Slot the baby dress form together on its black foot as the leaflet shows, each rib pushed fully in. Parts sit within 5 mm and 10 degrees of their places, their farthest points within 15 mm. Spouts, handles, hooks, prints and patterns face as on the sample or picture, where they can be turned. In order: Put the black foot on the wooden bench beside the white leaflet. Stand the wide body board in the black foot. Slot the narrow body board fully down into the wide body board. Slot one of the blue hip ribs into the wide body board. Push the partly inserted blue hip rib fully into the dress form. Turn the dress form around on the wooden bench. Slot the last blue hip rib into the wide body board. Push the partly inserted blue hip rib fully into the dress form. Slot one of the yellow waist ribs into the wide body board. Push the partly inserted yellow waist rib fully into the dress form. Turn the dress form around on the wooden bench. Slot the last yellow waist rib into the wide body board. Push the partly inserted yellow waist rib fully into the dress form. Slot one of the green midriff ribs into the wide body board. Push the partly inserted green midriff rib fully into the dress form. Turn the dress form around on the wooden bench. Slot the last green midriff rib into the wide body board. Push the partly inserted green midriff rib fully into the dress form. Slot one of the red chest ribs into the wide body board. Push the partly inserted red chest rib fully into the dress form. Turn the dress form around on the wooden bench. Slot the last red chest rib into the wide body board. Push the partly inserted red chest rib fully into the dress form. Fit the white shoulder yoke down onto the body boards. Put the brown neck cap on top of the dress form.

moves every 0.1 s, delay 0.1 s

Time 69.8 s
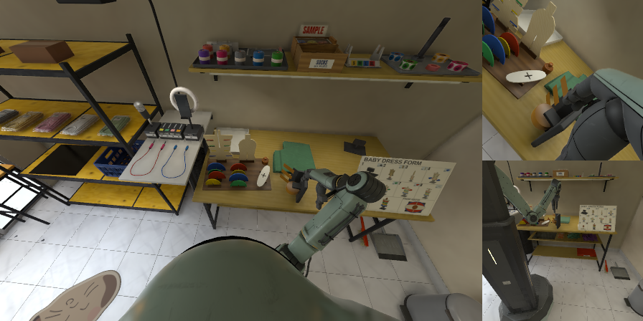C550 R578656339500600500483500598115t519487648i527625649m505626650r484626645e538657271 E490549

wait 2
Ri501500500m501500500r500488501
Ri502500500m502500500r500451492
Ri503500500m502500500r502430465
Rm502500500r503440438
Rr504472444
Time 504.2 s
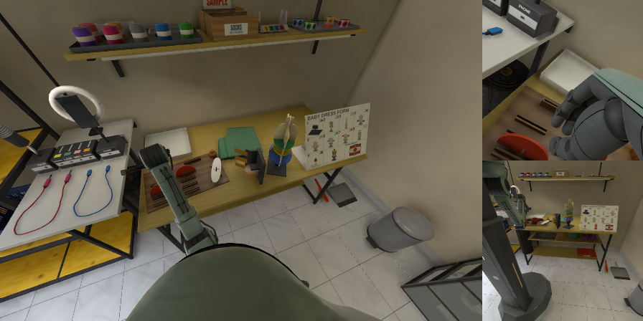C548 R403652361483598495457497590013t519540648i531572650m508572650r486548580e467654286 E489548

R495508499
R500501500
hold
hold
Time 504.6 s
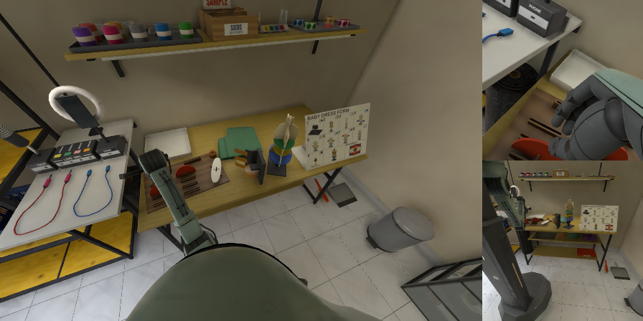C548 R400655360481598494457497590014t520540648i531573650m508572650r486548580e468655285 E489548

hold
R500500501
hold
R500500501
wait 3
R500509499
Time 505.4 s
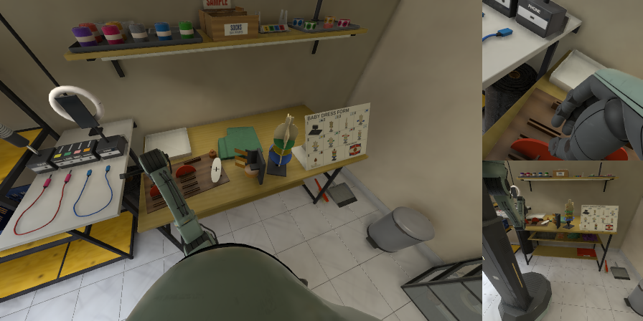C548 R400655361481598494457497590014t520540648i531573650m508572650r486548580e468654285 E489548

R500519498
R499525498
R498524498
R499520498
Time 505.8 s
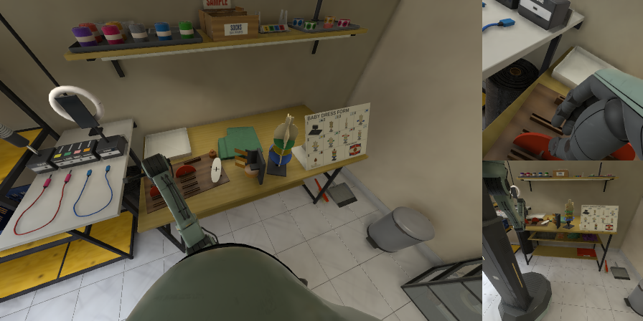C548 R400663360481598494457497590014t520540648i531573650m508572650r486548580e470657281 E489548

R499516499
R500509500
R500503500
hold
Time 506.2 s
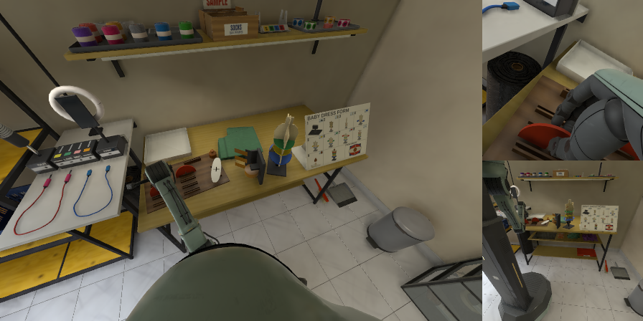C548 R399669360481598494457497590014t520540648i531573650m508572650r486548580e472658279 E489548

Rt500501500i500499500m500498500
Rt500504500i500496500m500495500
hold
Rt500504500i500496500m500495500
Rt500504500i500496500m500495500
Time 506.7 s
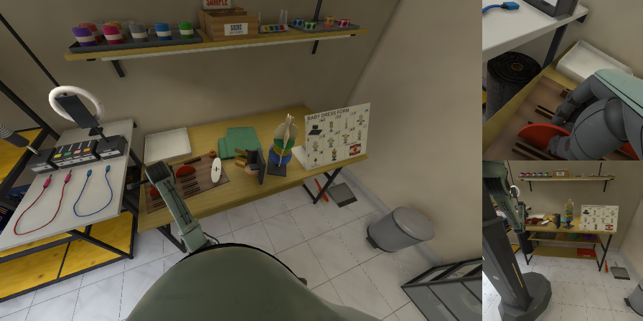C548 R399669360481598494457497590006t520543648i531569650m508568650r486548580e472658279 E489548

Ri500496500m500495500
Rt500499500i500495500m500499500
Rt500501500i500499500m500499500
Rt501514496i499495498m499494497r500500498
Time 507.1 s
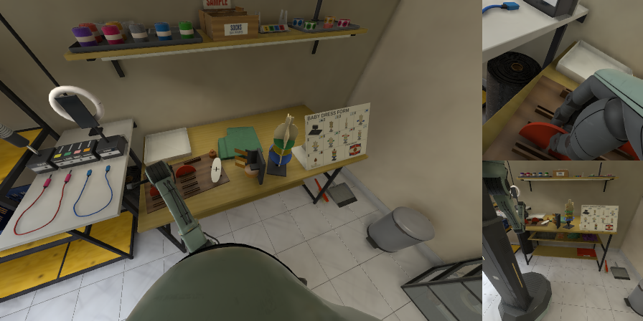C548 R399669360481598494457497590003t520543649i531565650m508565650r486548580e472658279 E489548

Rt503527490i498491496m499488494r500500496
R500499500t504534484i497485493m498484491
R500494500t504532485r500500496
R500488500i496484493m498482490r500500497
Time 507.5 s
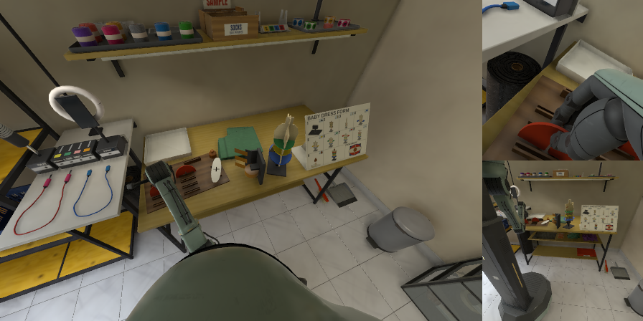C548 R399668360481598494457497590000t520547648i531565650m507564650r486548576e471658279 E489548

R500482500t503531486r500500497
R500478500r500501497
R500478500
R500481500m495483491r500501497
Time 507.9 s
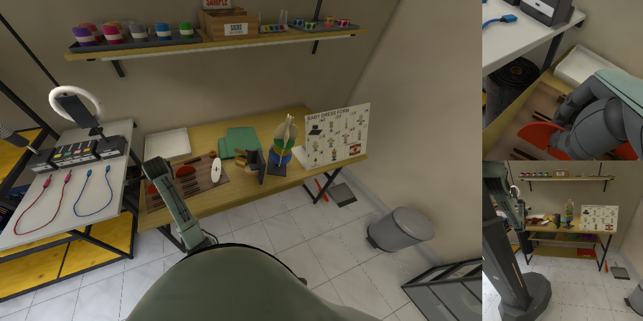C548 R399660360480598494457497590000t521547648i531565650m511564650r486549572e469656282 E489548

R500489500
Rr500501497
hold
hold
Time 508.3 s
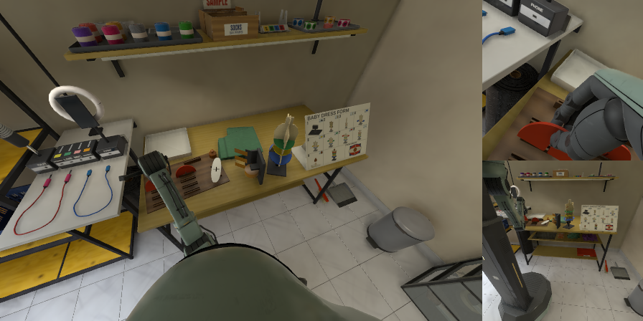C548 R399656360481598494457497590000t520547648i531565650m509564650r486550569e468655284 E489548

R508490501501500500500r500502499
R517479502503500501500
R528473503505501502500
R538473504507502503500
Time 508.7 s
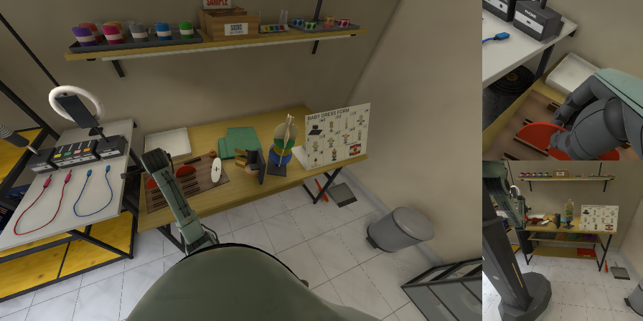C548 R406649361479598498458492590000t520547648i531565650m509564650r486552568e470655285 E489548

R544474505508502504500
R547476505509502503500
R549478505509502503500
R550479505509502503500
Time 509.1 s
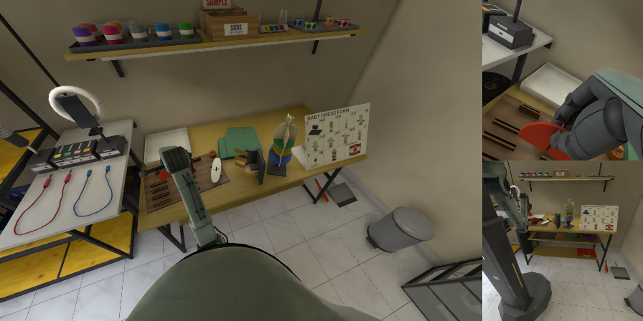C548 R426638363474596513462478590000t520547648i531565650m509564650r486552568e480658283 E489548

R550481505509503503500
R550482505509503503500
R550483505509504503500
R550483505509504502500
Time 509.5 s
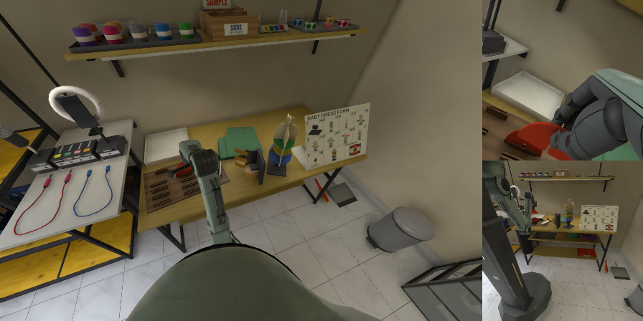C548 R448629366470591527467463587000t520547648i531565650m509564650r486552568e490661281 E489548

R550485504509504502500
R551486504509504502500
R551487504509505502500
R551488504508505502500
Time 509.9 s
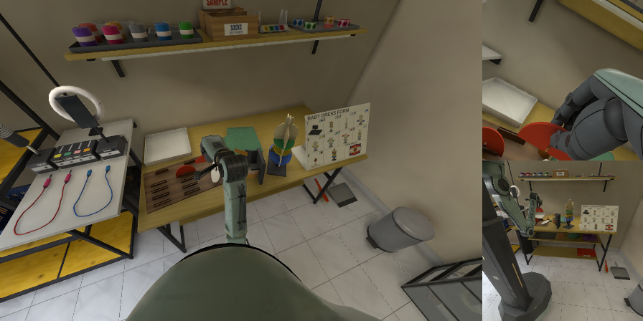C548 R471622369469585542474450583000t520547648i531565650m509564650r486552568e500663277 E489548

R552490503508505502500
R552492502508506502500
R552492501508507501500
R552492499508508501500
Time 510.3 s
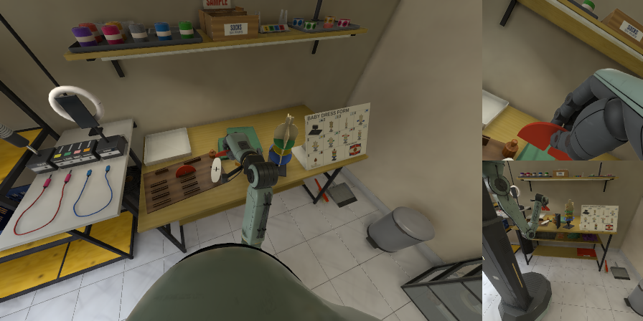C548 R494618370470579554483440578000t520547648i531565650m509564650r486552568e508664272 E489548

R552493496508509501500
R551493494508510500500
R550492493508510500500
R550491492508511500500
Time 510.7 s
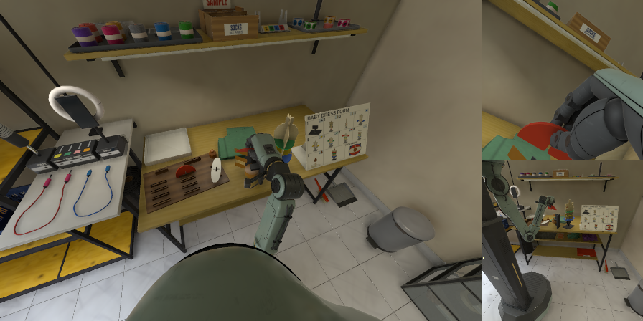C548 R517614368478571567494430571000t520547648i531565650m509564650r486552568e512666266 E489548

R550490491508512499500
R549489493508513499500
R546491502506511498500
R541493512505508498500
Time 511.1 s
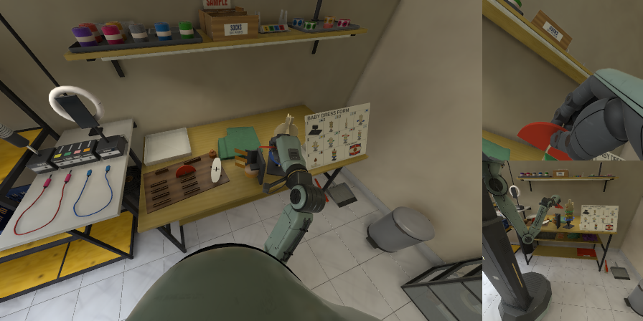C548 R539609366491563577505423563000t520547648i531565650m509564650r486552568e515666263 E489548

R531496518503505499500
R521498519
R510499512
hold
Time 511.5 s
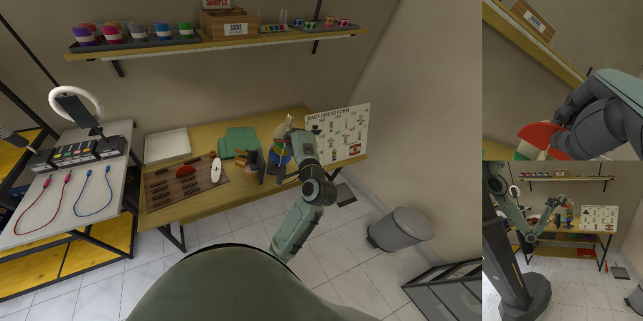C548 R550608373495561579507421561000t520547648i531565650m509564650r486552568e520664267 E489548

hold
hold
R500500501
R501501500501501500500
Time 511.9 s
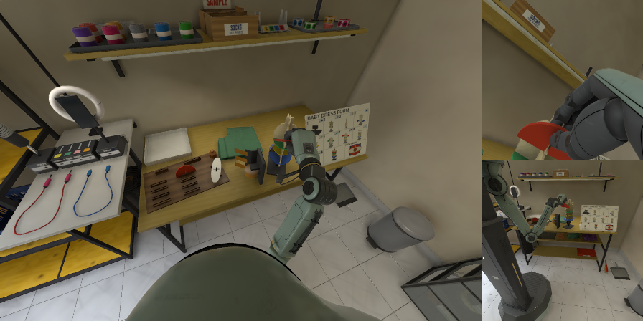C548 R550608373495561579507421561000t520547648i531565650m509564650r486552568e520664267 E489548

R502504498503501501500
R502506499504500501500
R502509504t502531486m498482490
R502508508
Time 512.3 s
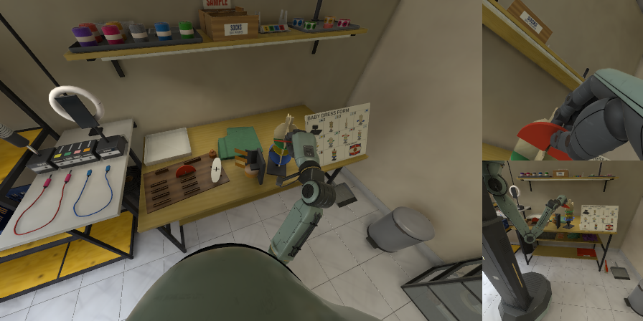C548 R550610374495557582508419558000t520547648i530565650m508564650r486552568e518665264 E489548

R502507511499500501500
R502506513498500501500
R502505514498500500500
R501504510
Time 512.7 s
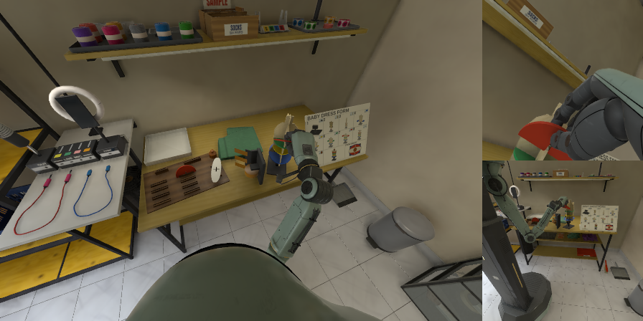C548 R551613379494559581508420559000t520547648i530565650m504563650r486552568e519664267 E489548

R501503505499501500500
hold
R500500501t501531486
hold
R500500502499499500500
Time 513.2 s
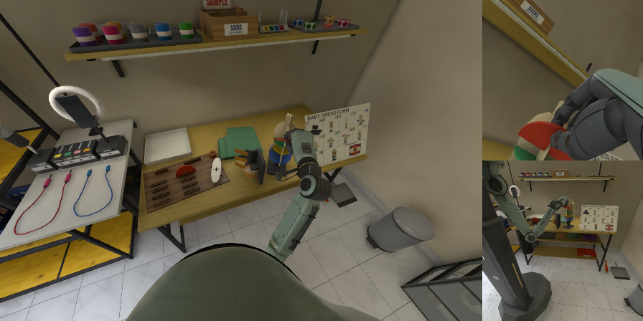C548 R551613380495560580509420560000t520547648i530565650m504563650r486552568e519664268 E489548

R501501503498499500500
R501502504497499500500
R501502505497499500500t500531486m502483490
R501502506497499499500
